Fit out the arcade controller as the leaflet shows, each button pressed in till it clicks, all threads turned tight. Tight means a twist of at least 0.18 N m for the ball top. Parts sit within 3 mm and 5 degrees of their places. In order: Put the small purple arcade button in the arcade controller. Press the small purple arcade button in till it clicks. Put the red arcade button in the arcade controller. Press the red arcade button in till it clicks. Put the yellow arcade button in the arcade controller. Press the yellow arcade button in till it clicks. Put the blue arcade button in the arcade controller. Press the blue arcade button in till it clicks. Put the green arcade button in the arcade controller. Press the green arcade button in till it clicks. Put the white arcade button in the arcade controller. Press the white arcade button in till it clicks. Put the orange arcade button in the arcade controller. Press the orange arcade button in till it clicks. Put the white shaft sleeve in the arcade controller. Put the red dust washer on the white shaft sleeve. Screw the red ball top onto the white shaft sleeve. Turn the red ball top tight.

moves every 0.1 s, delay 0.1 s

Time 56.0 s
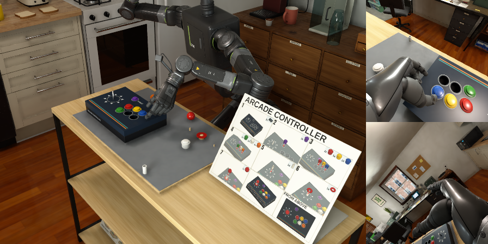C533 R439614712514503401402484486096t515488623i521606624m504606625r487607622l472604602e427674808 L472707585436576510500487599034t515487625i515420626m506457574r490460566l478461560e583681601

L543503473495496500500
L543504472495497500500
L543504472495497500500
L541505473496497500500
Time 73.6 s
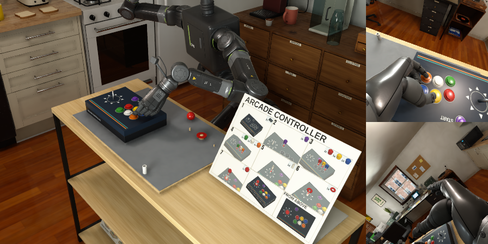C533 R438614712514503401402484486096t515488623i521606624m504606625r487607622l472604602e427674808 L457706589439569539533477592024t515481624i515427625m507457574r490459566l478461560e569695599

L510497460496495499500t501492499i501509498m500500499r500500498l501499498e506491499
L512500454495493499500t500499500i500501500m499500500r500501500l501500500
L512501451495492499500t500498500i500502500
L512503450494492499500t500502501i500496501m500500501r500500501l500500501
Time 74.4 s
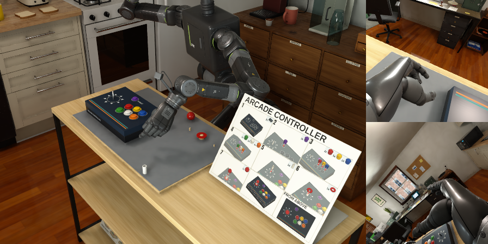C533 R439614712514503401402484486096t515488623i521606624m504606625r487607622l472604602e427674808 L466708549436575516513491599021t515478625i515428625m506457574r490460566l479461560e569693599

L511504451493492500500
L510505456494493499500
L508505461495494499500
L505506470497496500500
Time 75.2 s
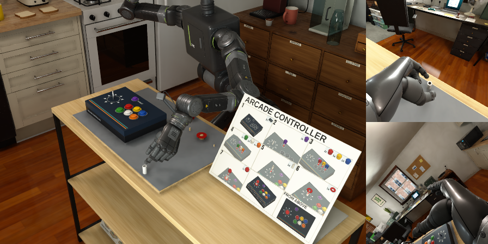C533 R439614712514503401402484486096t515488623i521606624m504606625r487607622l472604602e427674808 L471713523436577501501500600021t515478625i515428625m506457574r490460566l479461560e560695598

hold
hold
L498510496t500494500i500504500
L496520491
L495521491t500494500i500504500
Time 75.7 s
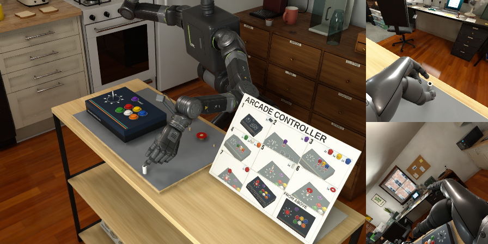C533 R439614712514503401402484486096t515488623i521606624m504606625r487607622l472604602e427674808 L470717521436577501501500600016t515474625i516431625m506457574r490460566l479461560e558697599

L496514494499500500500t500495500i500504500
L498506498t500495500i500504500
Lt500495500i500504500
Lt500495500i500505500
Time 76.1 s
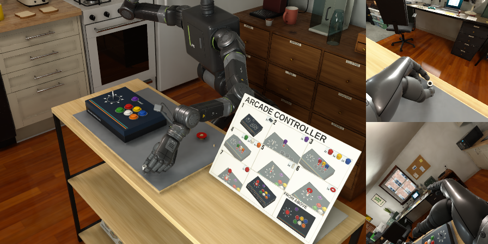C533 R439614712514503401402484486096t515488623i521606624m504606625r487607622l472604602e427674808 L469722519436577501501500600007t515468625i516435625m506457574r490460566l479461560e555698599

Lt500495500
Lt500495500i500505500
Lt500499500i500502500
Lt500495498i501505498m500500499r500500499l500500499
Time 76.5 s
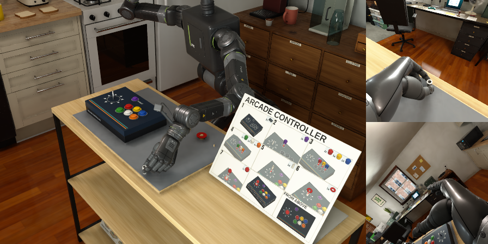C533 R439614712514503401402484486096t515488623i521606624m504606625r487607622l472604602e427674808 L469721519436577500501500600003t515465625i515439626m506457574r490460566l479461560e555698599

L501494501t500491496i501509497m500500497r500500497l500500497
L501487501t501487495i502511496l501500497
L498479508t501488496m500500497r500500497e504492497
L493476519500501500500m500500497r500500497l501499497
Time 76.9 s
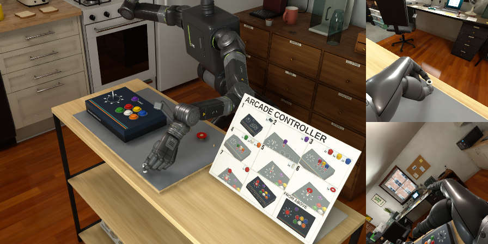C533 R439614712514503401402484486096t515488623i521606624m504606625r487607622l472604602e427674808 L469717519436577500501500600001t515464624i516440625m507457571r490460563l479461557e556697598

L489477533500503500500m500500497
L485479543500504500500t502489497i501510497m500500497r500500497l500500498
L482483549500505500500m500500497r500500497l500500498
L481486552500505500500
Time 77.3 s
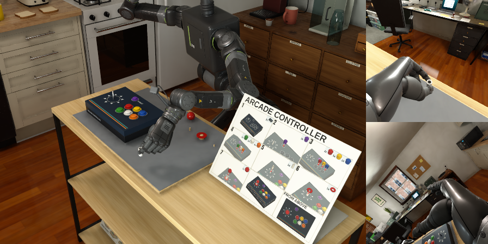C533 R439614712514503401402484486096t515488623i521606624m504606625r487607622l472604602e427674808 L463709535436577503506501600001t515464624i516440625m507456568r490460560l479460554e560696598

L481487552500506500500m500500497r500499497l500499498
L480488553501507500500e500499500
L480488553501507500500
L481488552500507500500m500499498r500499499l500499499
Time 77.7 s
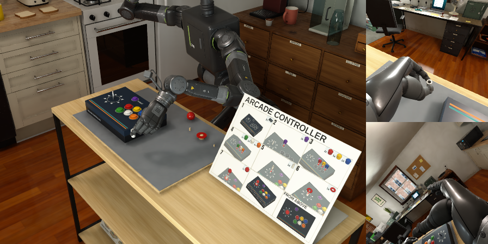C533 R439614712514503401402484486096t515488623i521606624m504606625r487607622l472604602e427674808 L455705556436577509514500599001t515463624i516439625m507456565r490459557l478459552e560696598

L481489553500507500500
L481489552500507500500
L481489552500507500500t502490497r500499499
L481489551500507500500
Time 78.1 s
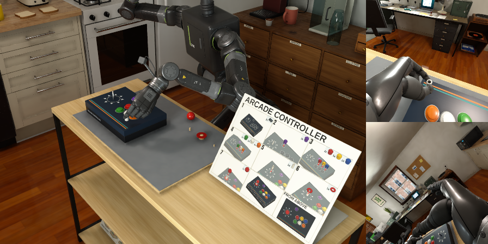C533 R439614712514503401402484486096t515488623i521606624m504606625r487607622l472604602e427674808 L446701578438577514523501597001t515463624i516439625m507455563r490458557l478458551e554698599

L481489552501506500500e476503502
L481490552500506500500e473502503
L481490552500506500500e471503504
L481491553500506500500e467504506
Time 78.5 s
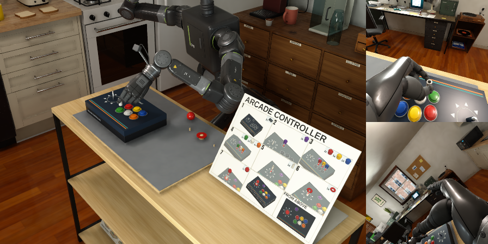C533 R439614712514503401402484486096t515488623i521606624m504606625r487607622l472604602e427674808 L438697599439577520531500595001t515464624i516439625m507455563r490458556l478458551e543699600

L482492549500505500500e467503508
L483493545500505500500e469502509
L486496538501504500500
L490500530
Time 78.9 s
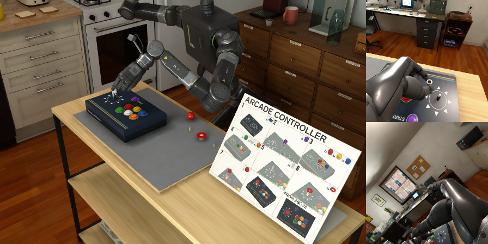C533 R439614712514503401402484486096t515488623i521606624m504606625r487607622l472604602e427674808 L431695618441577524537500593001t515464624i516439625m507455563r490458556l478458551e531701603

L494501520
L498500509
hold
hold
